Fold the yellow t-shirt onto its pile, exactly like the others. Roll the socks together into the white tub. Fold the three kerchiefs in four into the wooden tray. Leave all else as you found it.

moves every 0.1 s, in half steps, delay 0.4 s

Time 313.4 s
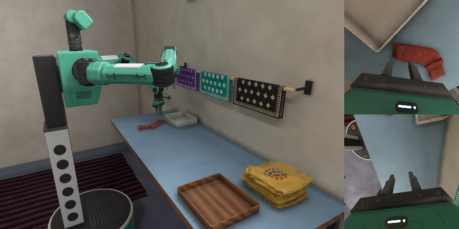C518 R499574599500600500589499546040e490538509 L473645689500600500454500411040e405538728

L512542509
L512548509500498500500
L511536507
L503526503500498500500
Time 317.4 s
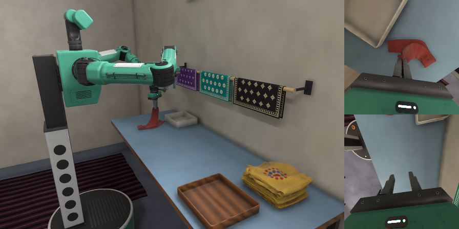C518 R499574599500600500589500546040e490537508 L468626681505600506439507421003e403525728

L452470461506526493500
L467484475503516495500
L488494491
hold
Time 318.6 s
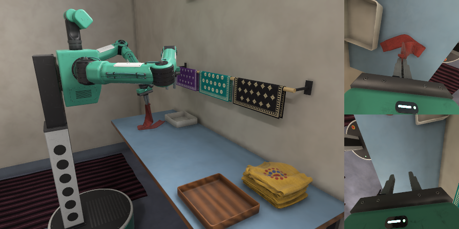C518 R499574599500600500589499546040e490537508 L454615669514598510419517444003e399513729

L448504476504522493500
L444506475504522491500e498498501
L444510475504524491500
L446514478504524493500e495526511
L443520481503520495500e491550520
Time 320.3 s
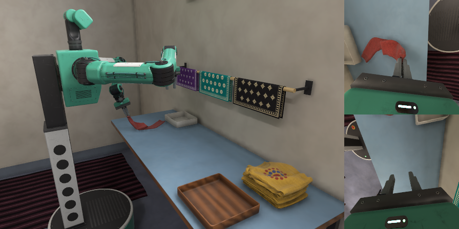C518 R499574599500600500589499546040e490537508 L419634656534594505407534485003e389549738

L492512498e492510500
Le500498500
hold
hold
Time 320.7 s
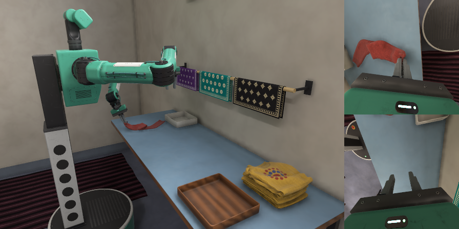C518 R499574599500600500589499546040e490537508 L413647655536593504407536490003e380565739

hold
L488506499501502502500
L478512496e481522501
L474516495500500502500e464536503
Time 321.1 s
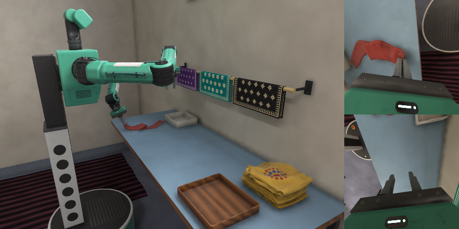C518 R499574599500600500589499546040e490537508 L412650655537593503408537491003e379567739

L472516495500500502500e468530504
L472516495499500504500
L476514496499500504510
hold
L500500500500500500509
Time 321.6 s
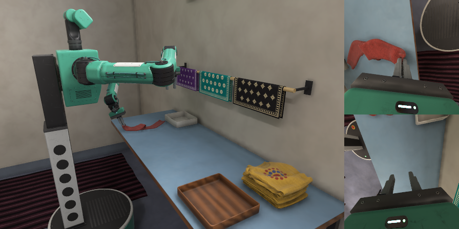C518 R499574599500600500589500546040e490537508 L409652654536593503407536492003e375571739

L508496500
L508496500500500500509
L508496500
L508494500
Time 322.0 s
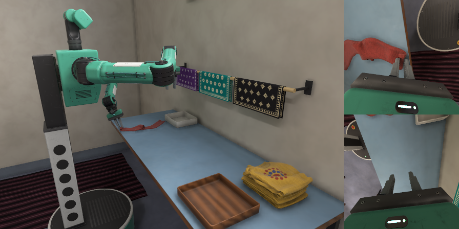C518 R499574599500600500589499546040e490537508 L405655654534594503406534491013e373574739

hold
L500498500
hold
hold
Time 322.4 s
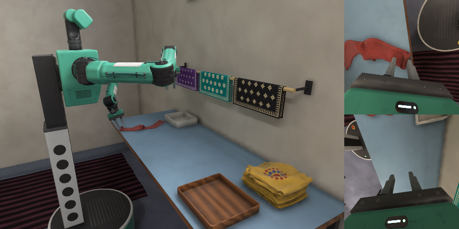C518 R499574599500600500589499546040e490537509 L406655654534594503406534491030e374573739

L496480499
L492460498500500500504
L494454499
L496458499
L497462497
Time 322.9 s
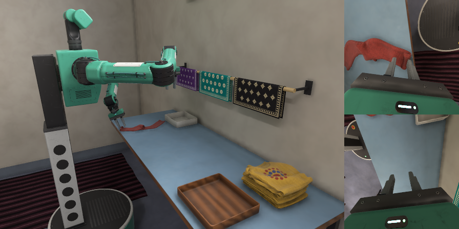C518 R499574599500600500589499546040e490537508 L407654654534594503406534491030e374573739

L500466500500498500500e512476503
L513472505499488504500e516476500
L529476509498476510503
L549476517497468514500
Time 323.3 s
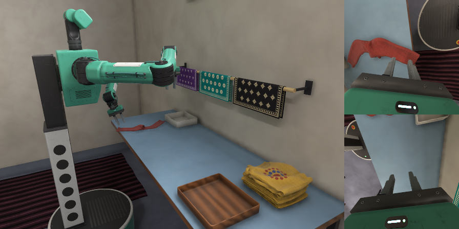C518 R499574599500600500589499546040e490537508 L406646654534594503406534491034e374569740

L568478524497468514500
L585480530497468514500
L592484534497468514500
L594488536495468513500
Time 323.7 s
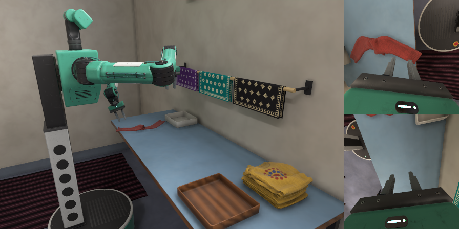C518 R499574599500600500589499546040e490537508 L409640655530595504406531483037e377565741

L588492537495468511503e527480490
L579496537496468509500
L573500537496468507500
L569506538495468505500
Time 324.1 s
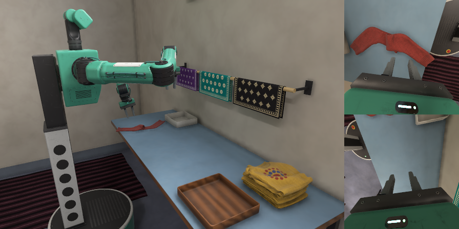C518 R499574599500600500589499546040e490537509 L426636661518598507410520460037e382559740

L568510540495466503500
L567514544495468503500
L566516548495468503500
L568520550495468503500e520508485
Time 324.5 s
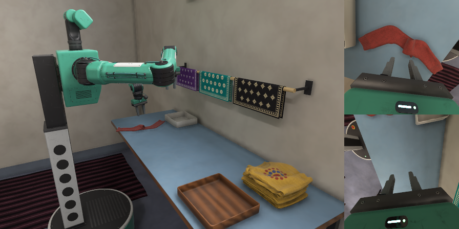C518 R499574599500600500589499546040e490537508 L442635667510599507419512442040e386556738

L565524552495468505500
L565528554495468505500
L559530550495470503500
L539518535498480501500
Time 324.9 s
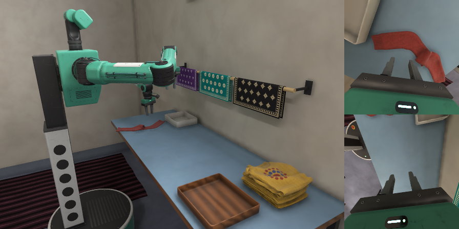C518 R499574599500600500589499546040e490537508 L458638678504600504437506422040e389559736

hold
hold
hold
hold
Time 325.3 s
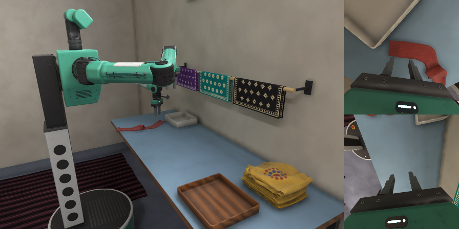C518 R499574599500600500589499546040e490537508 L472644689500600500457500410040e394562732

hold
L503530503500500498496
L509556504500500498493
L507562506e518528478
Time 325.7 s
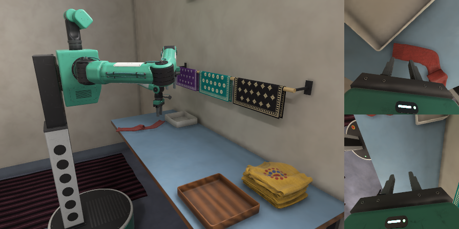C518 R499574599500600500589499546040e490537508 L474645690499600500460499408040e394563732

L505546503
L501532502
L498522500
L498512500
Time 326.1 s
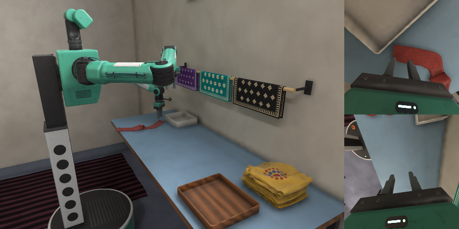C518 R499574599500600500589499546040e490537508 L475651691500600500460500408033e395566730

L498508500500500500492
L497506497
L497506497500500500490
L495506495
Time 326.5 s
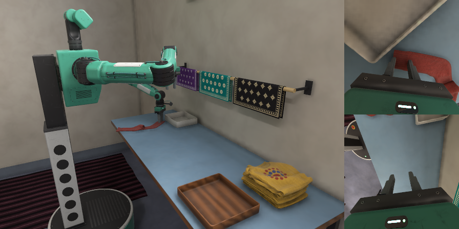C518 R499574599500600500589499546040e490537508 L476659691500600500460500408033e396569728

L495504495500500500493
L493504494
L493506496500500502495
L493506494
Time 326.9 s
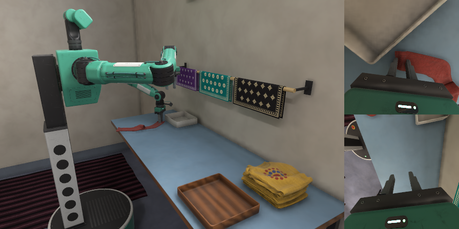C518 R499574599500600500589499546040e490537508 L476659691500600500460500408023e397569727

L495504495500500500496
L493504494
L493506496498500500495
hold
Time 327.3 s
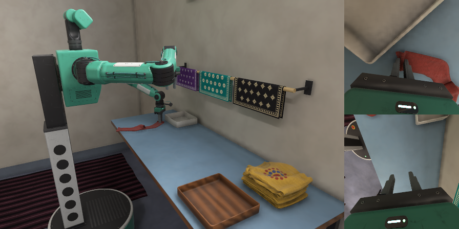C518 R499574599500600500589499546040e490537508 L476659690500600500460500408011e397570727

L495504497
hold
hold
hold
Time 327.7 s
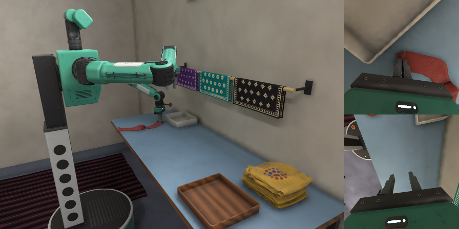C518 R499574599500600500589499546040e490537508 L476659689501600500460501408003e397570727

L495474495500504502500
L492444490500506502500
L492424490500508500500
L489426487500508500500e498464514
L486428484502512499500e501462513
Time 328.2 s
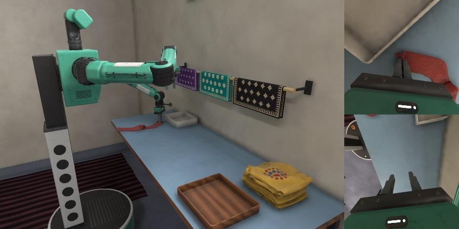C518 R499574599500600500589499546040e490537508 L475659689500600500460500409003e396570727

L483432479504516499500e501462511
L477436476504516499500
L473438475505516497500
L470442472505518497500
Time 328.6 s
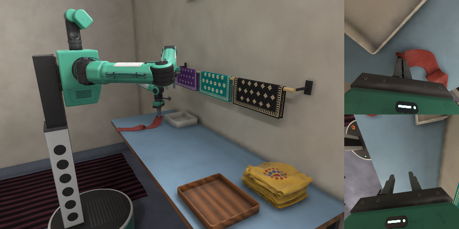C518 R499574599500600500589499546040e490537508 L474644687500600500454500411003e395563731

L467446469505520497500
L465450468505522495500
L461456467505524495500
L458460464506526493500e494474509
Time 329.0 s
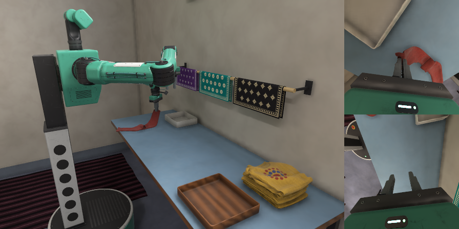C518 R499574599500600500589500546040e490537508 L470633682502600504445504416003e394556734

L452464463506528493500
L449470464506528493500
L448480468505526495500
L450490471506524493500
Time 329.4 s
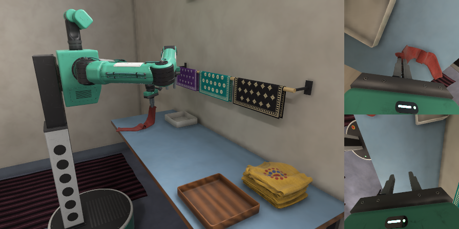C518 R499574599500600500589500546040e490537508 L462621675507599507431511428003e393551736

L449498473504524493500
L447502474504524493500
L446504476504522493500e490500506
L446506478504522491500
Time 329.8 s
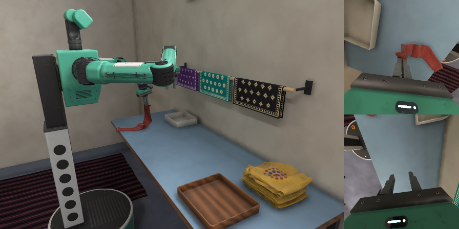C518 R499574599500600500589499546040e490537508 L453616668513599510421517441003e391547737

L447508480504522491500
L447514480502520492500
L447522482502518492500
L449534483502518492500
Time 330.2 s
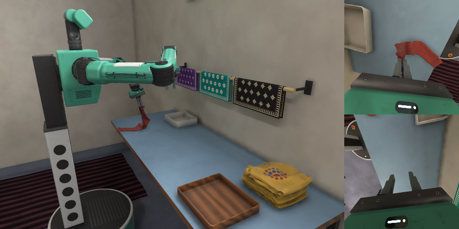C518 R499574599500600500589500546040e490537508 L441617662522597510413524458003e389547739

L450542485502518490500
L452548486502518490500
L454550488502518490500e484534498
L459550490502514492500
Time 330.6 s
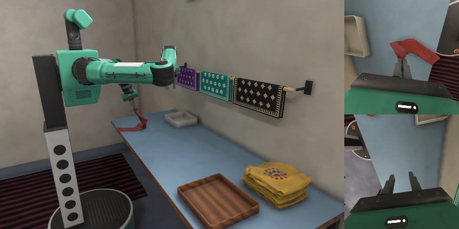C518 R499574599500600500589499546040e490537508 L430621659529595509409531471003e385550740

L463548492501510494500
L465552493501508494500
L469552494501508494500
L470556494500508494500
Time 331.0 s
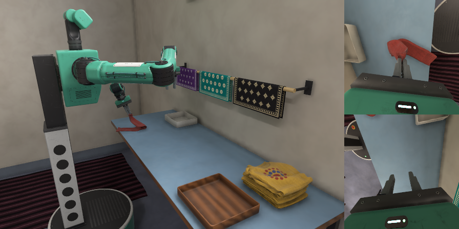C518 R499574599500600500589499546040e490537508 L421631656537593506409538484003e382558740

L474554495500508494500
L482534497
L492510500500502498500
L500500500
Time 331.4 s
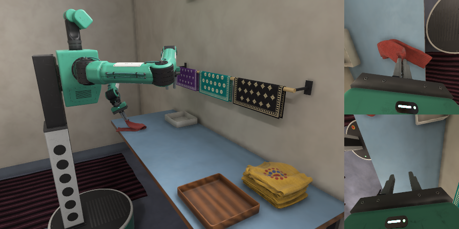C518 R499574599500600500589499546040e490537508 L415642654541591505410541489003e378567740

hold
hold
hold
L492508500500500502500
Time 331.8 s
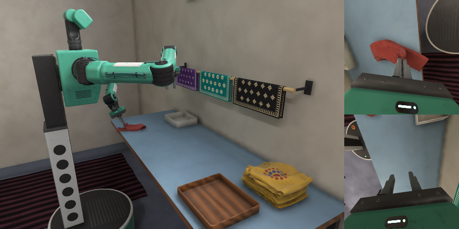C518 R499574599500600500589499546040e490537508 L412649654543590504410544492003e374572740

L486518498e503502497
L484524500501500504500e503506497
L485522500501500504510e500506498
L494512500e500504498
L502500499500500502518
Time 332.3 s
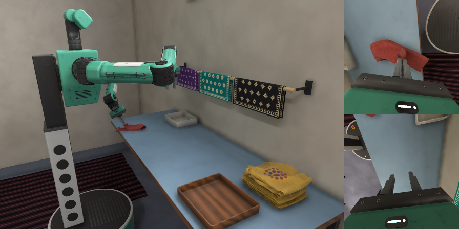C518 R499574599500600500589499546040e490537509 L412649654543590504410543492003e374572739

L508494500
L508494500500502500509
L508494500
L506496500
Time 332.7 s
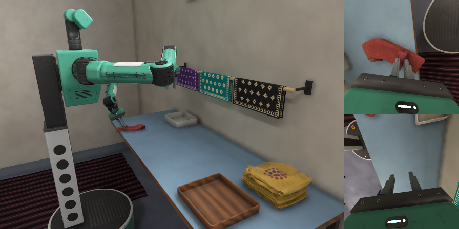C518 R499574599500600500589499546040e490537508 L410654654541591504409541491013e374573739

L504496499
hold
hold
hold
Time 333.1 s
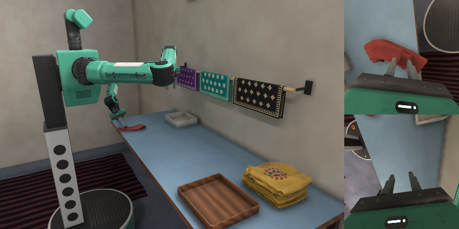C518 R499574599500600500589499546040e490537508 L412653654540592503409540492030e375572739

L494472499500498500505
L492448498500498500510
L494446499
L496462499500500502509
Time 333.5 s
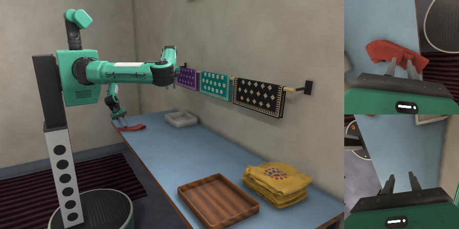C518 R499574599500600500589499546040e490537508 L413652654540592503409540492030e375572739

L503478503498492510500
L509492504495482519509
L519498505494476523500
L530500506492476523509e526478494
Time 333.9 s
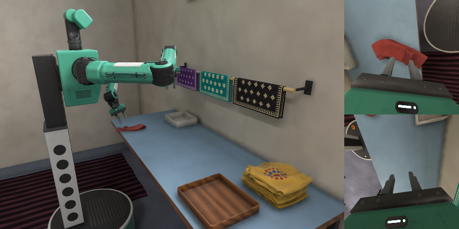C518 R499574599500600500589499546040e490537508 L412644654540592503409540491048e375569740

L541500508492476525500
L550498513492476525509
L560498515494476525500
L566500517494476523509
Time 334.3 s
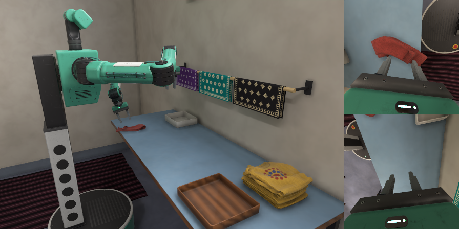C518 R499574599500600500589499546040e490537509 L415642655527596504406527478066e378565740

L574500519492476523500
L576500519492478523500
L548498512495486513500
hold
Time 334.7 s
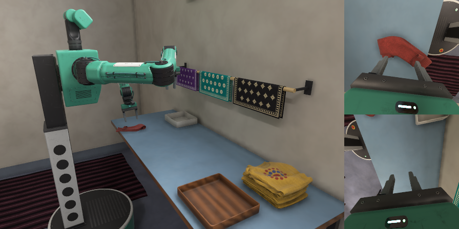C518 R499574599500600500589499546040e490537509 L426642658508600502408508461084e384561738

L498498500500500500500
hold
hold
L498522501500504500497
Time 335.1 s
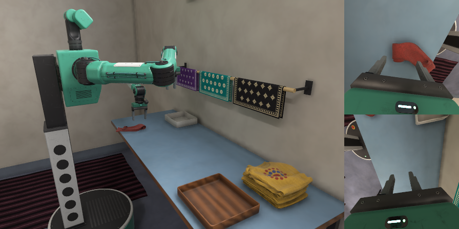C518 R500574599500600500589500546040e490537508 L439642661495600497414494450085e390559735

L500542502500506500500e506516491
L500548502500506498500
L501540502500506498500
L498532501
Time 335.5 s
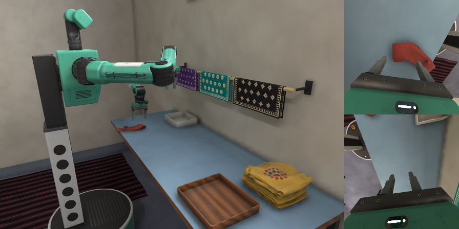C518 R499574599500600500589499546040e490537508 L439642661495600497414494450085e390560735

L498526500
L498522500500500500497
L498520501500500500497
L498516501
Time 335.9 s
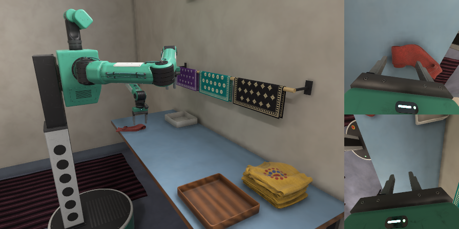C518 R499574599500600500589499546040e490537508 L439651661495600498412494454082e391563734

L498512500500502498492
L495506497
L493500496500500500490
L491498496
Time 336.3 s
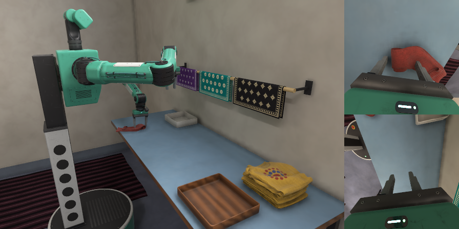C518 R499574599500600500589499546040e490537508 L439657661495600497411494454079e391566733

L491498496500500500490
L489498495
L488498497500500500490
L490498498
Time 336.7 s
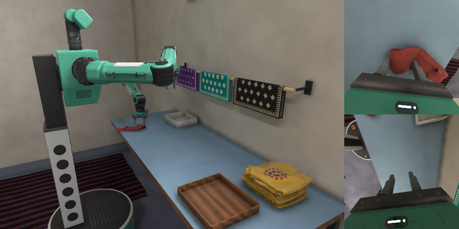C518 R499574599500600500589499546040e490537508 L439658661495600498411495455061e391567732

L491500496500500500490
L491500496500500500490
L491498496500500500490
L490498498500500500490
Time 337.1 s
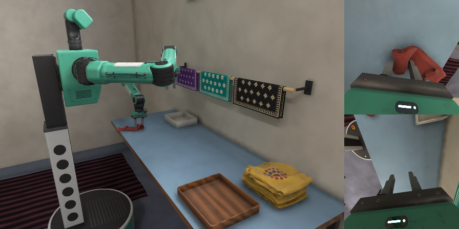C518 R499574599500600500589499546040e490537508 L437658660495600498411495455041e390568732

L490498498500500500490
L491498496500500500490
L491498496
hold
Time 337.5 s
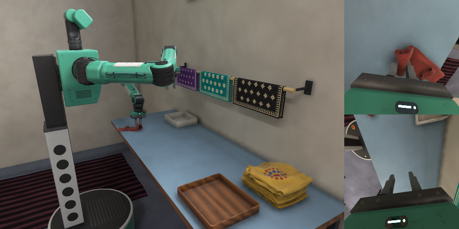C518 R499574599500600500589499546040e490537508 L435658659495600498411494455021e390568733

hold
hold
hold
hold
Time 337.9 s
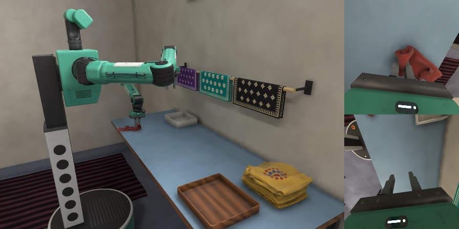C518 R499574599500600500589499546040e490537508 L434658658495600498411494455013e390568733

hold
L496498499500500500496
L496498499500500500490
L496498499
L496494499500498498497
L494484499
L492472498501496496496
L492456500503494497500e499474510
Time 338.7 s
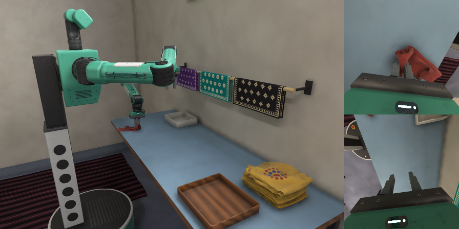C518 R499574599500600500589499546040e490537508 L433658658495600498411494455011e390568733

L492442500503492497500e499468512
L494436499503494497500e499466512
L494436499501492496500e495472511
L498438500500484498500e498472510
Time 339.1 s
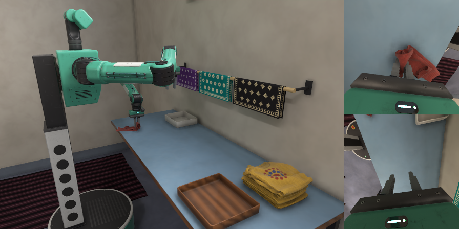C518 R499574599500600500589499546040e490537508 L433655658496600498412496453011e389567734

L500438500500476500500
L500438498502472500500
L503436497500470500500
L503438497500470500500
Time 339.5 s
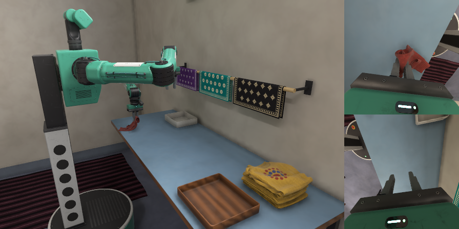C518 R499574599500600500589499546040e490537508 L432643658499600500414499449011e388560736

L502444499500472500500
L502454499500472500500
L504462499500470500500
L506472500500466500500
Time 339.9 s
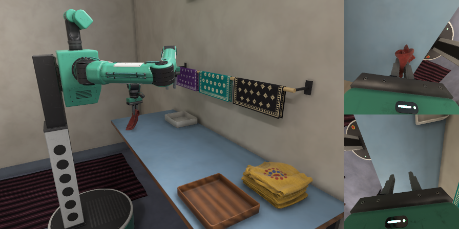C518 R499574599500600500589499546040e490537508 L432629658500600500425500433011e388555738

L506478501500464498500
L508482502500462498500e502490500
L510484502500460498500
L512484503500460498500
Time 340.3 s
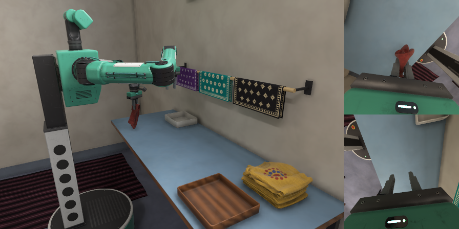C518 R499574599500600500589499546040e490537508 L433620658500600500441500419011e388552738

L511486505500460498500
L513486505500460498500
L515486506499460498500
L515486506499462498500
